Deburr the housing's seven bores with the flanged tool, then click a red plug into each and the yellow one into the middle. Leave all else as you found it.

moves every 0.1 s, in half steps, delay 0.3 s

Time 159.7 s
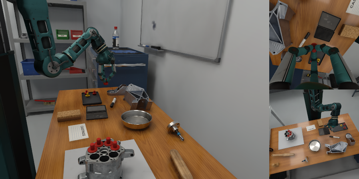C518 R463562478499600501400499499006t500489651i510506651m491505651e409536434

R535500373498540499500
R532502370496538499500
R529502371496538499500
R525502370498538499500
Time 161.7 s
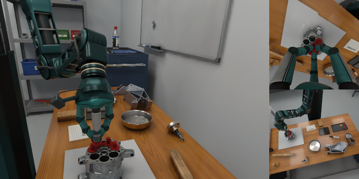C518 R476565350500600501475499597006t500488651i510506651m491505651e426531409

hold
hold
R498502501500502500500
R498506501
R498510501i471482475m529483477
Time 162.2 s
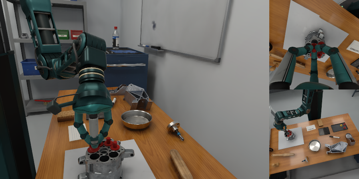C518 R475567348500600500477500597006t500488651i510506651m491505651e426531408

R498512501i471482475
R498512499i471482475
R500512500i471482475
R500510500i471481475
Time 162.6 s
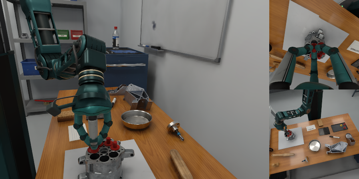C518 R475569348500600500478500597006t500488651i510506651m491505651e426531408

R500510500i471481475
R500512500i471481475
R500512500i471481475
R500512500i471481475
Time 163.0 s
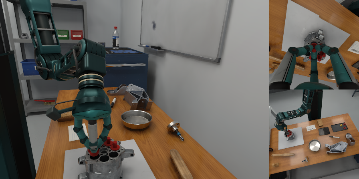C518 R475571348500600500478500597006t500488651i510506651m491505651e425531409

R500512500i471481475m528483477
R500512500i471481475
R500512500i471481475
R499512502i471481475
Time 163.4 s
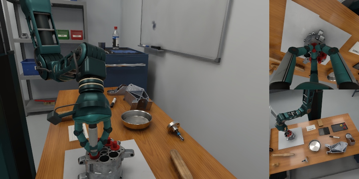C518 R475574348500600500478500597006t500488651i510506651m491505651e425532409

R500510500i471481475
R500510500i471481475
R498510499i471481475
Ri471481475
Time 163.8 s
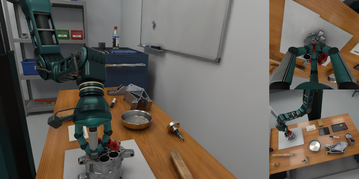C518 R475576348500600500478500597006t500488651i510506651m491505651e424532410

Ri471481475
Ri471481475
R501502498500500500500i471481475
Ri471481475
R500502500i471481475
Ri471481475
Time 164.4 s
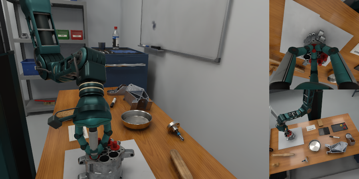C518 R475576348500600500478501597006t500489651i510506651m491505651e424532410

Ri471481475
Ri471481475
Rt500519489i477485483m522487484
R498502499501500502500t500507497i492494496m508495496
R498500499t500499500i501500500m499500500
Rt500499500
R498500499t500499499i501501499m499500499
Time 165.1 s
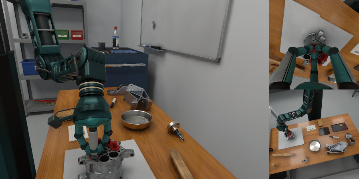C518 R475576348500600499478501597006t500488651i510506651m491505651e424532410

R498494499
R500488500
R502474507500498500500
R505462520500494500500t500498500i502501501m499501500
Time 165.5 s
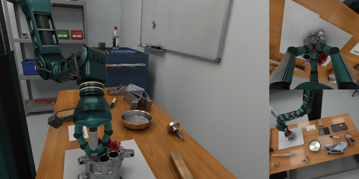C518 R475576348499600500478500597011t500486652i511507652m488507652e424532410

R508462544502486501500t500495501i505503501m495503501
R511468570502478501500
R513482598500472500500i504503501
R516492617501466498500
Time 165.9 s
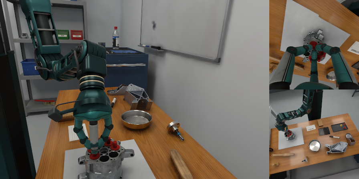C518 R475571350499600500476500597011t500485651i512507651m488507651e425532410

R513500627502462501500
R511500628502462501500
R506500629502464501500
R504500628502464499500m499500500
